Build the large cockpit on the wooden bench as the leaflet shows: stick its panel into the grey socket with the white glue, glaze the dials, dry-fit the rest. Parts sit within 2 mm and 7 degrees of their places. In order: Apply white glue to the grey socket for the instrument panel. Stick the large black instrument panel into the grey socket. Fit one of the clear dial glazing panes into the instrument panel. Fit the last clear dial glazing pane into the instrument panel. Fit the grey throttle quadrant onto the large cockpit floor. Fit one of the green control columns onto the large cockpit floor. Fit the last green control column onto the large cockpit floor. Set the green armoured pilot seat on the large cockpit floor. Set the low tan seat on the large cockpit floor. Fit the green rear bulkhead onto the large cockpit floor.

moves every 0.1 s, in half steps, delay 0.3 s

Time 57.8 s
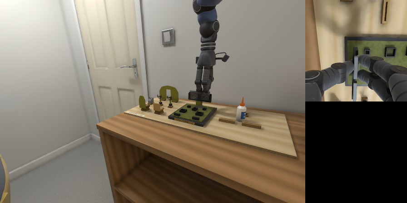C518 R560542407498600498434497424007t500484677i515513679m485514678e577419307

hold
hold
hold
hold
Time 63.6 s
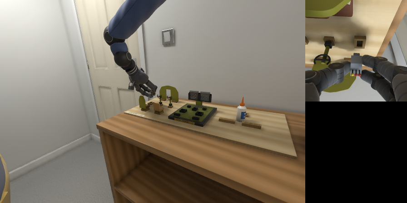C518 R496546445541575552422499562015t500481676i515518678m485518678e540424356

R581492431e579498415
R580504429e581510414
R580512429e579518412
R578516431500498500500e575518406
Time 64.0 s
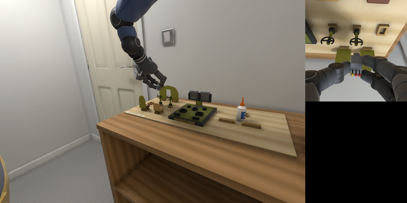C518 R511536432540575552422499562015t500481676i515518678m485518678e556416336

R580518429
R581518431
R574522435e563536400
R565530443e552536412
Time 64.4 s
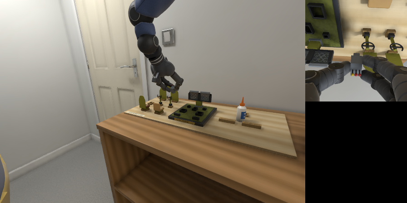C518 R528539417540575553421499561015t500481676i515518678m485518678e572419316

R547536459
R529540475
R514532485
R503516494
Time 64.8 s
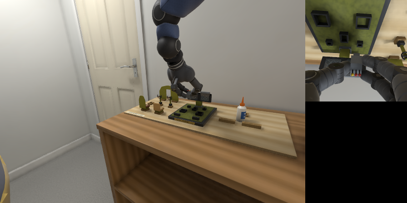C518 R542544405540575553421499561015t500481676i515518678m485518678e581424301

hold
hold
hold
hold
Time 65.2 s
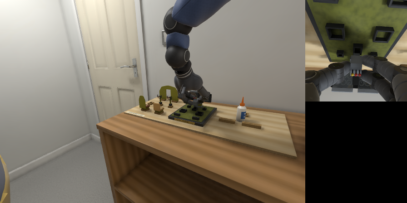C518 R547551401540575552421499561015t500481676i515518678m485518678e585430296

R494498497
R490498496
R491500497
R494502500
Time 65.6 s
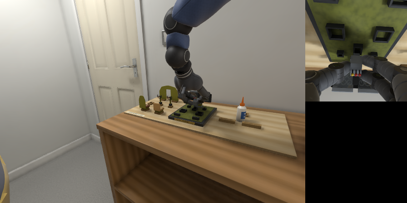C518 R547551401540575552421499562015t500481676i515518678m485518678e585430296

R497506500
R497506500
R499508499
R496510499
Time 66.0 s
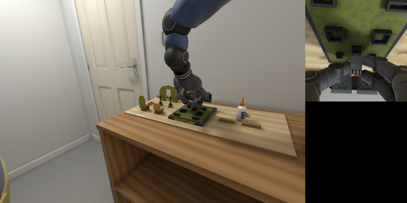C518 R546552401540575552421499562015t500481676i515518678m485518678e585431297

R496510499e507514493
R497510500e505510494
Re505506491
R497498500500500500500
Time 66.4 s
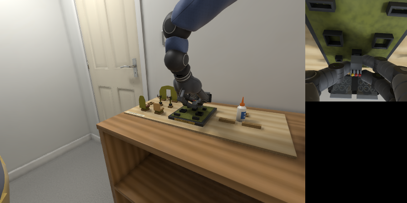C518 R546554401540575552421499561015t500481676i515518678m485518678e585432297

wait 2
Rt500505499i500496499m500496499
Rt500499500i500499500m500499500
Rt500498500i500501500m500502500
R497500500t500497500i500503500m500503500
Rt500497500i500504500m500504500
Rt500496500i500505500m500504500
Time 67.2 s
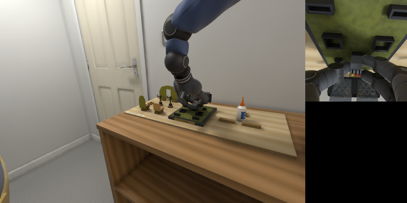C518 R546555400539575552421499561017t500479677i515519679m485519678e585433297

Rm500503500
hold
hold
hold
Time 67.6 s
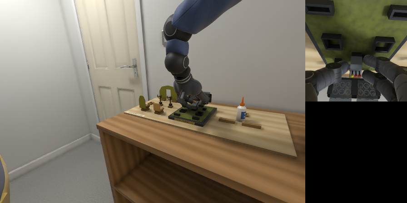C518 R546555401539576552421499561025t500475677i515523679m485523678e585433297

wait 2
R497480500
R497464500
R497456500e502476480
R496456502497498500500e499474483
R488454510490488496500e490466499
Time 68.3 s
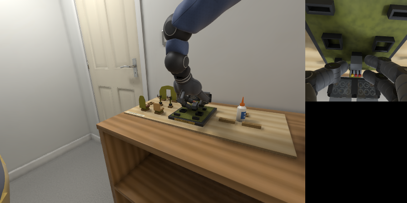C518 R546554401539575552421499561028t500474677i515525679m485524678e585432297

R477456519478476491500e483456512
R468464531467462488500e474460531
R464476535460454487500e472466539
R464484535460448487500e472470539
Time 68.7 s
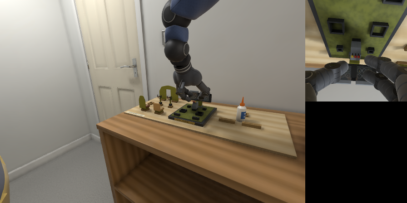C518 R545545401538577552419501558028t500474677i515525679m485524678e584425295

R467488532461446489500e472474539
R471488531462444491500e473478538
R471490531463444496500e474484539
R471492531465442497500e473488541
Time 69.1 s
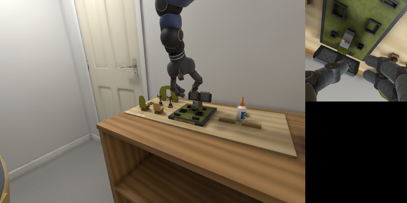C518 R538540408531586541406521527028t500474677i515525679m485524678e577417304

R470494529467442497500e469488545
R468494531469440501500e468492546
R467494535472440504500e466496551
R464498538473440505500e459498558
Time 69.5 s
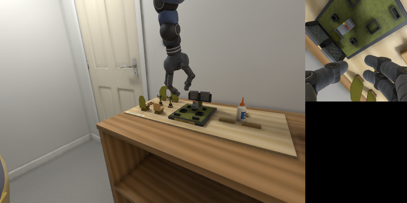C518 R533539414520594527406526480028t500474677i515525679m485524678e571412313

R462504538475442506500e455500562
R464514532482456505500
R474520525490474505500
R486516512496488502500
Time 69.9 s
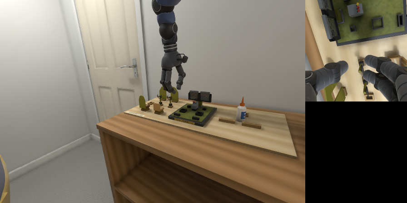C518 R525539422508599510427513433028t500474677i515525679m485524678e560409327

hold
hold
hold
R499510499501500501500
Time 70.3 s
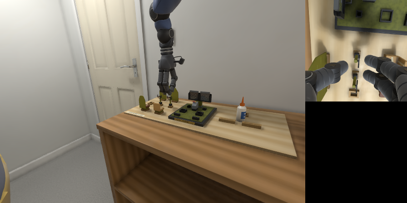C518 R521543427504600504440506420028t500474677i515525679m485524678e557411333

R500524500
R500530500
R497526500
R497522500
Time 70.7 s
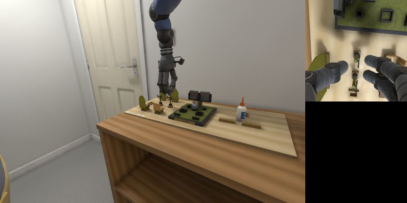C518 R521544426504600505440506420028t500474677i515525679m485524678e558413333

R497516500
hold
hold
hold
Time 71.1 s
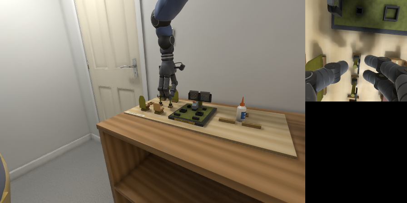C518 R521550427504600505440506420028t500474677i515525679m485524678e558416334

Rt500505500i500494500m500495500
hold
Rt500505500i500494500m500495500
Rt500505500i500494500m500495500
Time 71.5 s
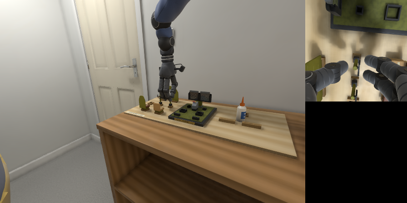C518 R521551427504600505440506420028t500474677i515524679m485524678e558416334

Rt500505500i500494500m500495500
Rt500505500i500494500m500495500
Rt500505500i500493500m500494500
Rt500502499i500498499m500499499
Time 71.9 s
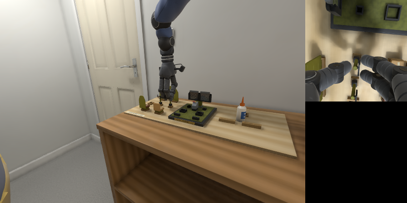C518 R521551427504600505440506420012t500482677i515516679m485517678e558416334

Rt500504498i500496498m500497498
Rt500508496i500494496m500495497
R497494500m500494498
R499484499t500508497
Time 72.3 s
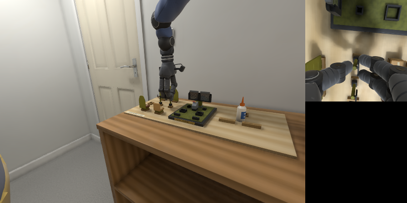C518 R521551427504600505440506420009t500483677i515514679m485515679e558416334

R497474497i500494498
R499466499e497482494
R510456490501502499500e502474483
R526442475503502497500e516468460
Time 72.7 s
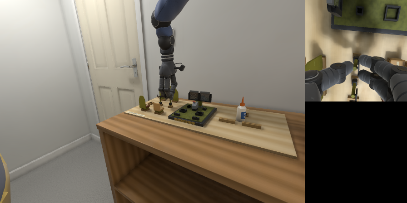C518 R521549427504600505440506420008t500484676i515514678m485515678e558416334

R545440457506500497500e530470438
R560450444507500496500e538472424
R570464437507502496500e544480418
R571474435505502494500e547490415
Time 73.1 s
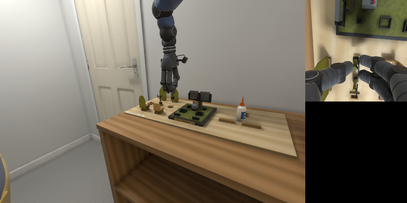C518 R526538422505600507440509421008t500484676i515514678m485515678e561408324

R573484437507502493500e545496414
R574496435507502493500e544504415
R567508440507502496500e541514424
R552526450504502496500e539530441
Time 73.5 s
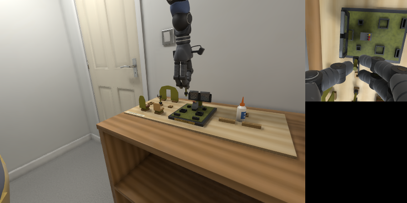C518 R540533410509599512439515422008t500484676i515514678m485515678e569404310

R534540466503500497500e540556463
R518544484503500497500e533562482
R507534493e520544497
R497516497
